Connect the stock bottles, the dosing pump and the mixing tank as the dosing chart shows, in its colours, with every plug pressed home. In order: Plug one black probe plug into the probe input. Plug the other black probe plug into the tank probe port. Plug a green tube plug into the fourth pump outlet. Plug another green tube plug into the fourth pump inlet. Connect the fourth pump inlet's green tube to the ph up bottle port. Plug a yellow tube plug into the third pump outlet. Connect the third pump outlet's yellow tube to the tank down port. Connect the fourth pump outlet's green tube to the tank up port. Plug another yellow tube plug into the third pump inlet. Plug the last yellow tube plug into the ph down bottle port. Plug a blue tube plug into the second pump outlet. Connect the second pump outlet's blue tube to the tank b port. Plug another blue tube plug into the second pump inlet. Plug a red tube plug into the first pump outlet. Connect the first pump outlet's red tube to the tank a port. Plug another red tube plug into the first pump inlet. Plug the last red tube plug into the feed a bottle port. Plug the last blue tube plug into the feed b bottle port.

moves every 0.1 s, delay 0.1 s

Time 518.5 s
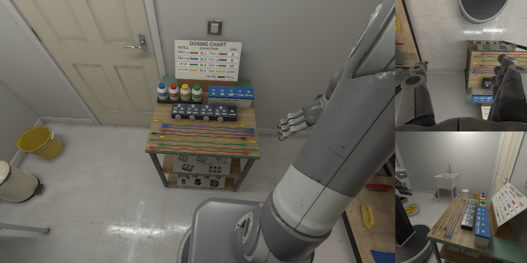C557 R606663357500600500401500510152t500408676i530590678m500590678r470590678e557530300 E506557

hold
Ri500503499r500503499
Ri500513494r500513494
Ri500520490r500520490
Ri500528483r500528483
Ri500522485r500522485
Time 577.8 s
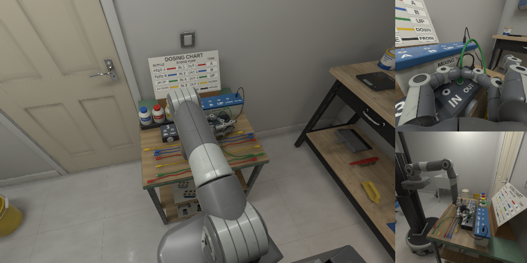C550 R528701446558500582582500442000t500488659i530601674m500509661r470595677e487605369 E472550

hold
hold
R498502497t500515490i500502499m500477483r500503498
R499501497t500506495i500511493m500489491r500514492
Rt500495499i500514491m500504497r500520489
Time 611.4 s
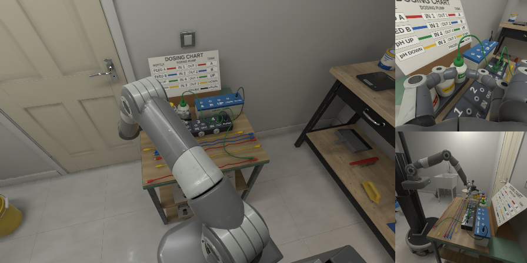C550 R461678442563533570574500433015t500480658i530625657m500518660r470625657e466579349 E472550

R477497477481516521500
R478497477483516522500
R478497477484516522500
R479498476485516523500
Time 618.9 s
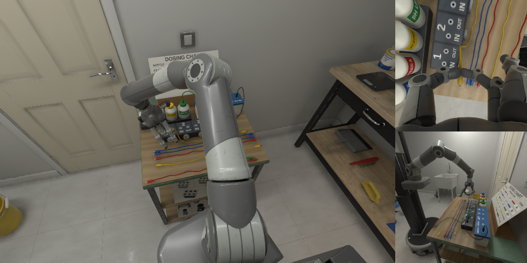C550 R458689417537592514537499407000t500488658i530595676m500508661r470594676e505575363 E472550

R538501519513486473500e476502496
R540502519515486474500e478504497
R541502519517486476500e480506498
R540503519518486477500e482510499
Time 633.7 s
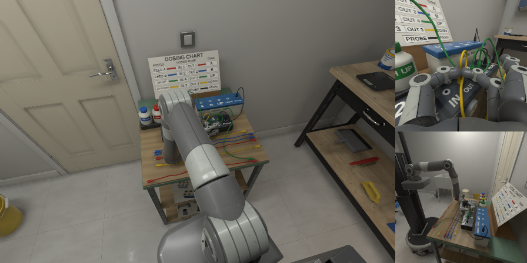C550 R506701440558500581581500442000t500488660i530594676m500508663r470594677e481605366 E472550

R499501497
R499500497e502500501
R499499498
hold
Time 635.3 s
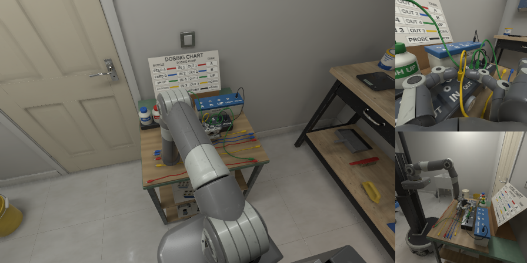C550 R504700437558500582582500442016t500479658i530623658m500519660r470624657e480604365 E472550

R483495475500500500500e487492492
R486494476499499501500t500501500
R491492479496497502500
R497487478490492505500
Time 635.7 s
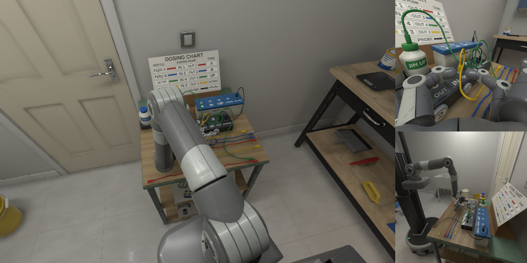C550 R497697426556503583583500444015t500479657i530624657m500518660r470624657e475599362 E472550

R503482475484487508500
R508481474481485509500e550435494
R509485475479484508500
R509488476477484507500
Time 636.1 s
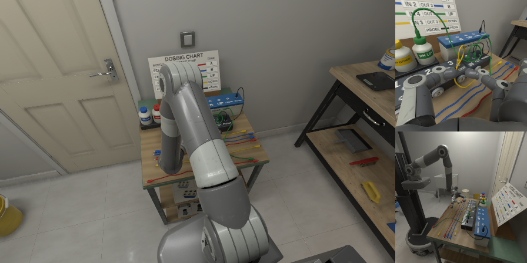C550 R498691415538529588592498461015t500480657i530624657m500518660r470625657e487577359 E472550

R509489476477483506500
R511492479478484505500
R513496483479486503500
R513498485480486501500
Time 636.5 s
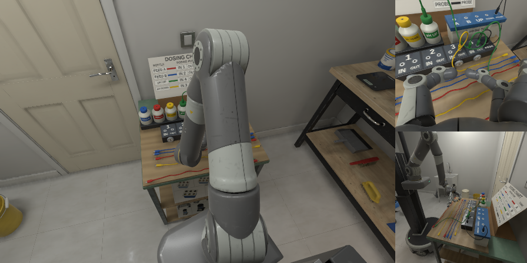C550 R502687406515558580599497484015t500480657i530624657m500518660r470625657e510553348 E472550

R514498485480485501500e535469465
R518498488480486500500e533474467
R525498494480487498500
R528499498480486497500
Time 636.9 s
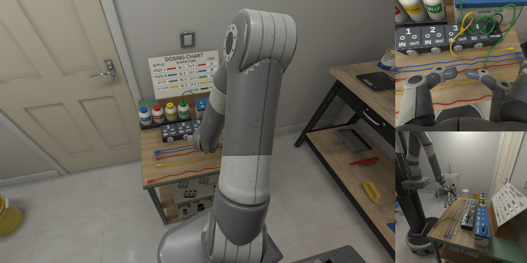C550 R508688399500579561600495506015t500480657i530624657m500518660r470625657e524540334 E472550

R529499499481486497500
R533498500481487496500
R542498505481486494500
R548499508481484493500
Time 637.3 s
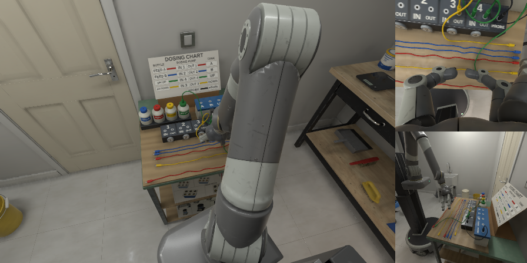C550 R524687398495594533595494531015t500480657i530624657m500518660r470625657e529536327 E472550

R558499504482484492500
R566499498484484490500
R569499490485484489500
R569500483486485489500e513509509
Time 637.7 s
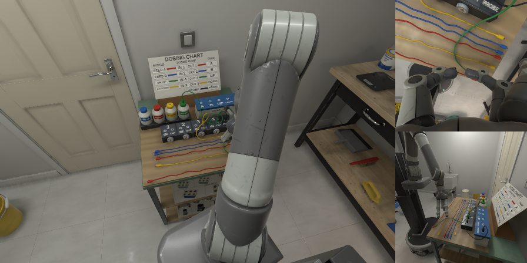C550 R547687397501599512585493552015t500480657i530624657m500518660r470625657e532539331 E472550

R565504478488485488500e511508509
R558508476489485487500e504509511
R540518478491488488500e497513517
R523529481493491491500e492517522
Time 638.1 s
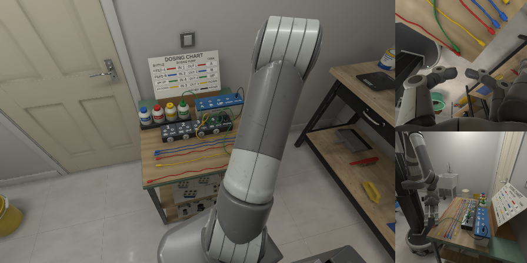C550 R575691386519598495568491572015t500480657i530624657m500518660r470625657e537544337 E472550

R511536487496494493500e491521527
R505538493498496496500e494524527
R501532497e496522522
R500524500e498517516
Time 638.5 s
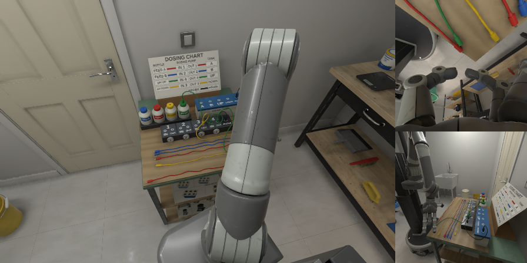C550 R579705382524597492563491577015t500480657i530624657m500518660r470625657e535551345 E472550

R500513500e499509509
R500505500e499503503
Re499500501
hold
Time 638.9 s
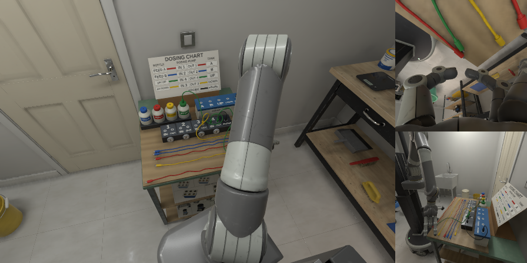C550 R579710382525597492563490577015t500480657i530624657m500518660r470625657e535556350 E472550

hold
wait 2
R500503500
R500506500500500499500
R500511500
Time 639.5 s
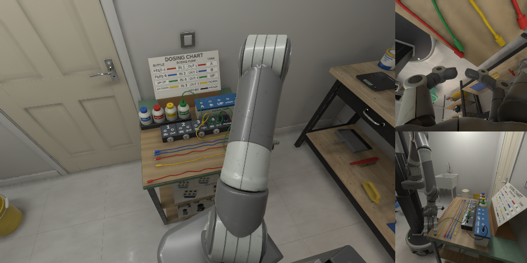C550 R579711382525597492563490577015t500480657i530624657m500518660r470625657e534557351 E472550

R499516500
R500518500
R500516501
R500510502
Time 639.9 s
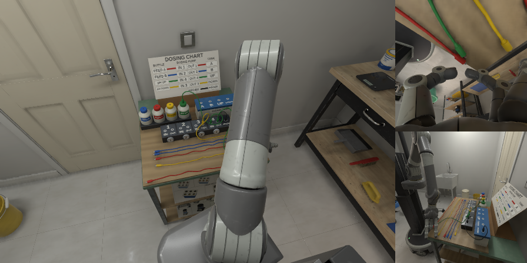C550 R578718382526596492563490577015t500480657i530624657m500518660r470625657e534563355 E472550

R499504504
R497502508
R497501514
R496500517
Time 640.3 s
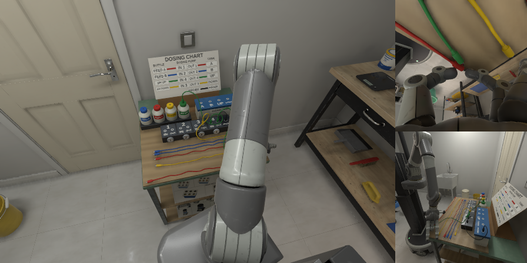C550 R578720384526596492563489577015t500480657i530624657m500518660r470625657e534564356 E472550

R496500517
R496500515t500500501e501504502
R497499511e502502501
R499496505
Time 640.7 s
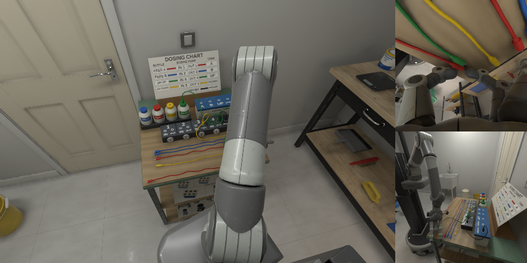C550 R576720391526596492563489577015t500480657i530624657m500518660r470625657e534566358 E472550

R500491502
R500482500
R500473500
R499471505501499501500
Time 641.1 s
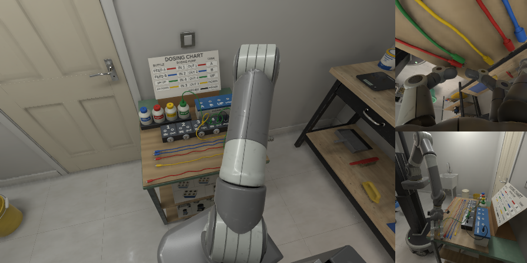C550 R576716392526596493563489577015t500480658i530624657m500518660r470625657e533563356 E472550

R497474513501497502500
R495483526501494503500
R492493537501492503500
R490499543502491504500
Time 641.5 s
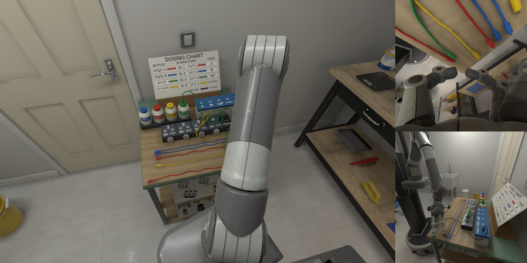C550 R575705399523597496559489580015t500480658i530624657m500518660r470625657e535557351 E472550

R490500545503490505500
R491500545503490505500
R490501545502490505500
R490505541502491505500
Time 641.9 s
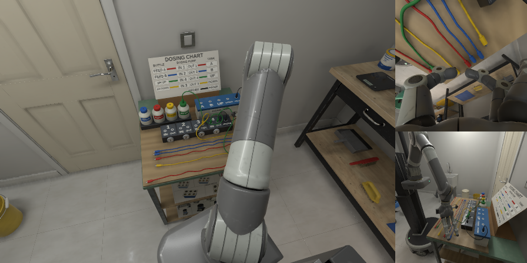C550 R570705419517598502547490588015t500480658i530624657m500518660r470625657e540563354 E472550

R493508535502492504500
R495510523502495503500
R497510513502497502500
R499507505
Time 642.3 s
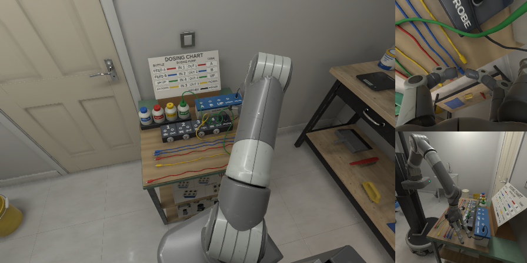C550 R567708434511599505537492593015t500480658i530624657m500518660r470625657e544573359 E472550

R500504501
hold
hold
hold
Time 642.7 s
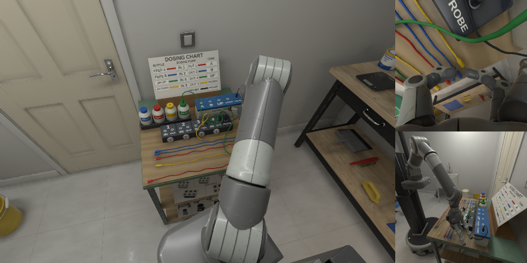C550 R567710435510599506536491593015t500480658i530624657m500518660r470625657e545574360 E472550

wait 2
R496503499499501501500
R492506498498501503500
R488511498497501505500
R487515498496502506500e510516504
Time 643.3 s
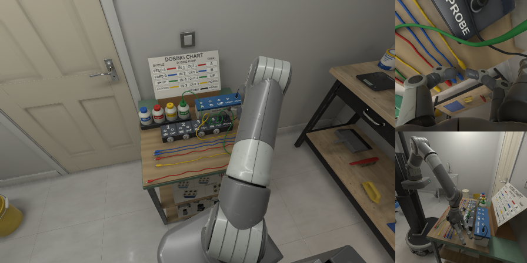C550 R564712435507600504537494593015t500480658i530625657m500518660r470625657e546577361 E472550

R488518498497502505500
R492516498498501504500
R495512499
R499509499t500504500m500496500
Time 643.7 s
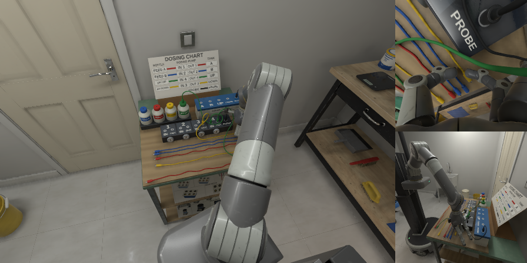C550 R559719434500600499540500592015t500480658i530625657m500518660r470625657e548583363 E472550

R500506500t500505500m500495500
R500504500m500495500
R500503500t500504500m500495500
Rt500504500m500495500
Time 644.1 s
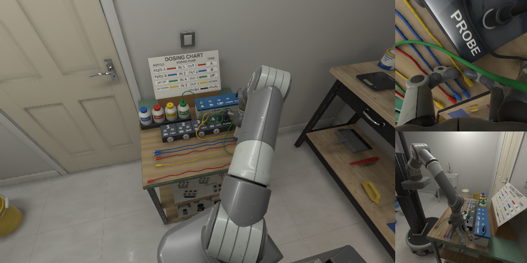C550 R559721434500600500540500592007t500483658i530625657m500514660r470625657e548584363 E472550

Rm500495500
Rt500505499m500494499
R500503501t500505499m500494499
Rt500505499m500494499
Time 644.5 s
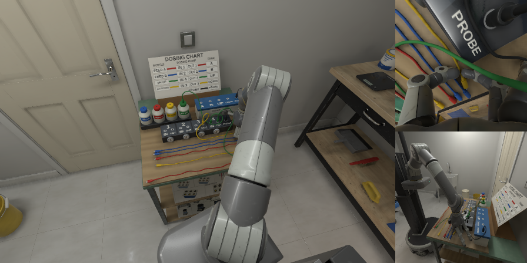C550 R559721434500600499540501592002t500485659i530625657m500510661r470625657e548584363 E472550

Rt500501499m500499499
Rt500506496i500498502m500490494r500497503
Rt500512492i500495504m500481487r500493506
Rt500517489i500493506m500475482r500493506
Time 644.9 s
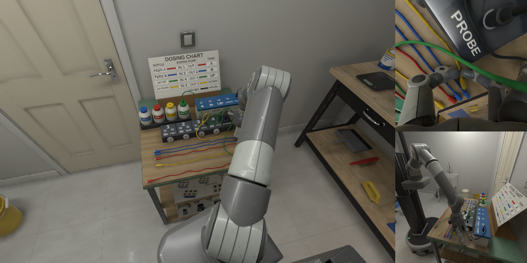C550 R559721434500600500540500592000t500486658i530624657m500508660r470624658e548584363 E472550

R501500500i500492506m500477484r500492506
R500497499t500515491i500492506r500492506
R500491499i500492506r500492506
R500486500t500515490i500492505r500492506
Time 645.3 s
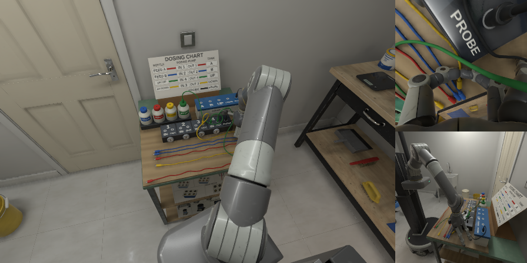C550 R559721434500600500539500592000t500487657i530617662m500506659r470617663e548583363 E472550

R502484500500496500500i500492505m500477484r500492505
R503487499501491500500t500516490i500492505m500476483r500492505
R506492498502485499500t500517489i500493504r500492505
R508497498502481499500i500493504r500492505
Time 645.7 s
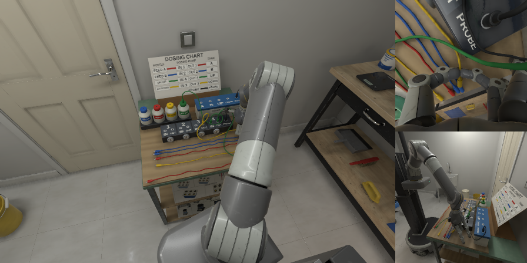C550 R560715434500600501533499594000t500487658i530608669m500507660r470607670e549579361 E472550

R508500498502479500500i500493504m500475482r500492504
R508500499503478500500r500495502
R508501499503481500500i500495503r500497501
R506504499502485500500i500494503r500496501
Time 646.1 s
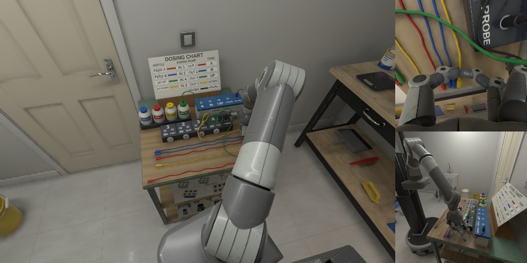C550 R563714433500600505502495600000t500487659i530600673m500507661r470598675e554577358 E472550

R504508499501491500500
R501510500i500497502r500498501
R500509499500499500500t500511492i500507497m500483487r500508497
R500507499t500501496i500517491m500498495r500517491
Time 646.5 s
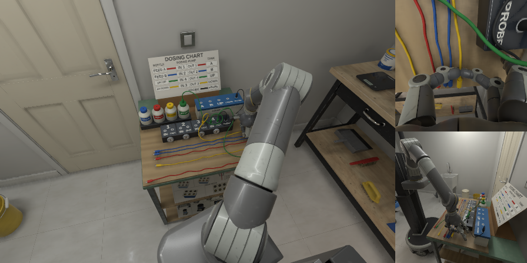C550 R565717433499600507487493599000t500487659i530595676m500507661r470594676e557579357 E472550

R500504500t500493499i500525484m500510499r500519489
Rt500493499i500522484m500511500r500516489
Rt500492500i500514489m500512501r500515488
R500499500t500496501m500506501r500511491
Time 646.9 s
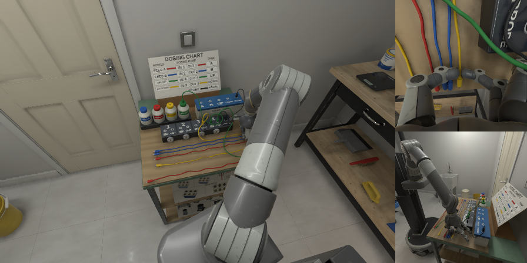C550 R565719433499600507487493599007t500483657i530618662m500513659r470614666e558581358 E472550

R501493500500500499500t500499500m500501500
R503486501500500498500
R507482502500500496500m500499500
R511483502499500493500
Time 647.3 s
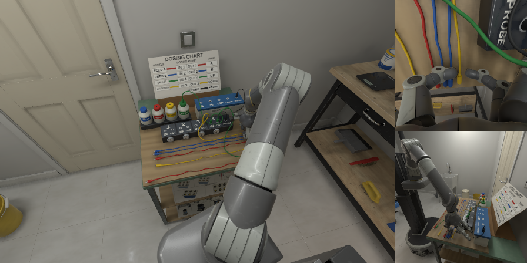C550 R567715433501600507487493599015t500480657i530624657m500518660r470624657e556577357 E472550

R514486503498500492500
R513491504499500492500
R511496503499500493500
R507498502499500495500
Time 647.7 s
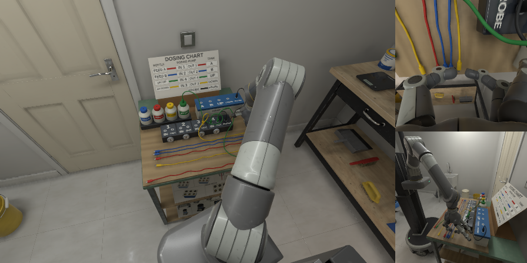C550 R572710434513599505486497599015t500480657i530624657m500518660r470624657e550575358 E472550

hold
hold
hold
hold
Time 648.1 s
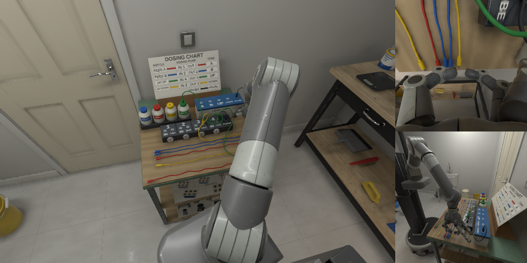C550 R574710434516599504486498599015t500480657i530624657m500518660r470624657e549575359 E472550

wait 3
R498501499
R496503499
R494509498499500500500
R493514497
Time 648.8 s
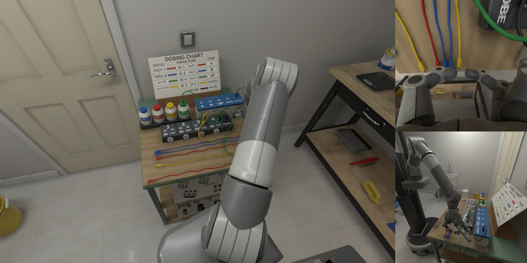C550 R573711434516599504486498599015t500480657i530624657m500518660r470624657e549576359 E472550

R493517497499500500500
R494517498499500500500
R496514499
R498511499t500504500m500496500
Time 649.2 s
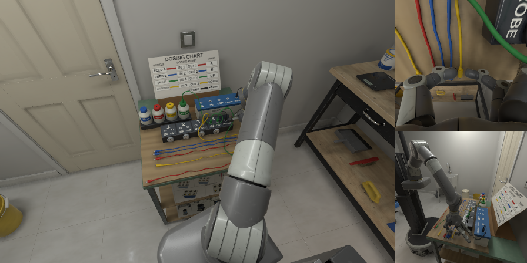C550 R570719433515599502486500599015t500480657i530624657m500518660r470624657e547581362 E472550

R500507500m500495500e504505501
R500504500t500504500
R500502500t500504500m500495500
Rm500495500
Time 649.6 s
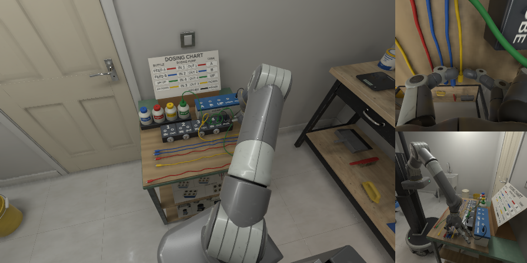C550 R570721433515599502486500599006t500483657i530624657m500513660r470624657e548582363 E472550

Rt500499500m500495500
R500502501t500498500m500495500
Rm500495500
Rm500495500
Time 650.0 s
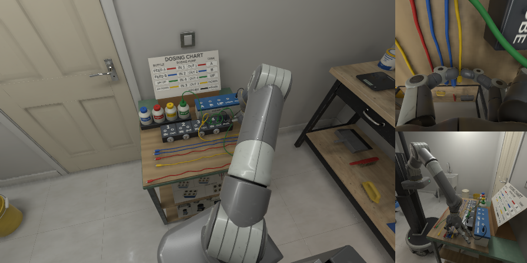C550 R570721433515599502486500599002t500483657i530624657m500508660r470624657e548582363 E472550

Rt500504499i500498501m500496497r500498502
Rt500505499i500495504m500495497r500495504
Rt500506499i500494505m500495496r500494505
Ri500496504m500494496r500493505
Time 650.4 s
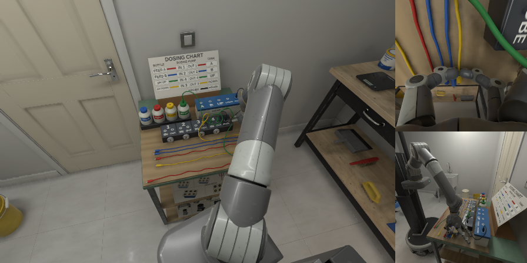C550 R570721433515599502486500599000t500484657i530622659m500506660r470620660e548582363 E472550

Rt500506498i500495504m500493496r500495504
Rt500506497i500493505m500492495r500495504
Rt500507497i500492506m500491495r500496503
Rm500490494r500495503
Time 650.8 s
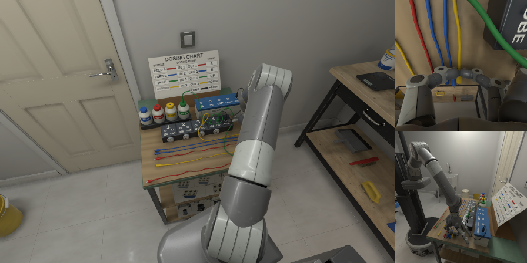C550 R570720433515599503486499599000t500484657i530619661m500506660r470615665e548582362 E472550

hold
Rt500508496i500493505m500488493r500497502
Ri500492506r500498502
Rt500509496m500487492r500497502
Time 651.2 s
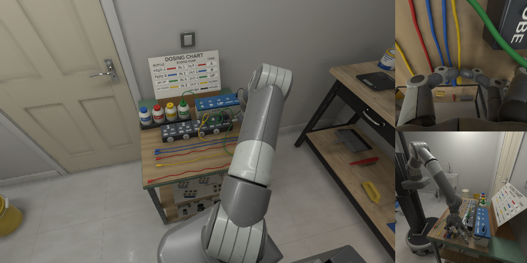C550 R570720434515599504486499599000t500485658i530618662m500506660r470611667e548582362 E472550

Rm500486491r500497502
R501501498t500510495i500492506m500485491r500497502
R501497498
R500491498t500511494i500492506m500483489r500497502
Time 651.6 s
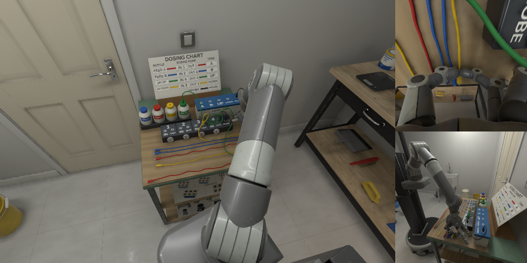C550 R570720433515599504486498599000t500485658i530616664m500507660r470608669e549582362 E472550

R499487499i500492505
R498486500t500512493m500482488r500497502
R498490500t500512493i500496502m500481487r500497502
R498494500t500513493i500495503
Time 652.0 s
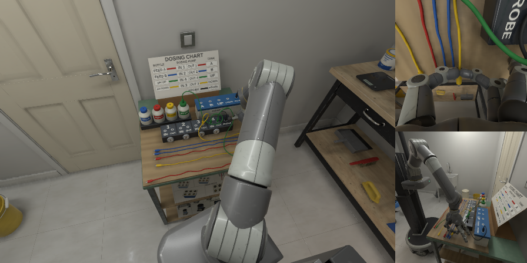C550 R569715433515599503486499599000t500486658i530607670m500506660r470605671e548578361 E472550

Rt500513492i500495503m500480486r500497501
Ri500495503m500479486r500497501
Rt500514492i500496502m500478485
Rt500514491m500477484r500498501
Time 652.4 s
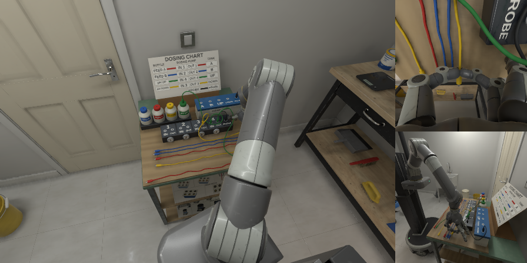C550 R569714433515599502486500599000t500486658i530602673m500506661r470601673e547577360 E472550

Rt500515490i500497501m500477483r500498501
Rt500516490i500497501m500476482r500497502
Rm500475482
Rt500516489i500498501m500475481r500497501
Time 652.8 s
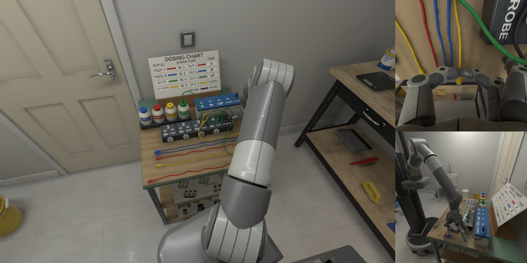C550 R569714433515599502486500599000t500486658i530598675m500506661r470599674e547577361 E472550

Ri500498501m500474481r500497501
Rt500517489
R500498500i500498501
R500494500r500499501
R499486500500501500500
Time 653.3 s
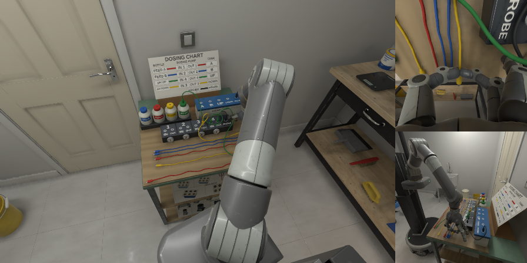C550 R569713433515599503486500599000t500486659i530595676m500506661r470595676e547577360 E472550

R499476501500504500500
R497462505500509500500
R496450510500514501500
R494441514500521503500
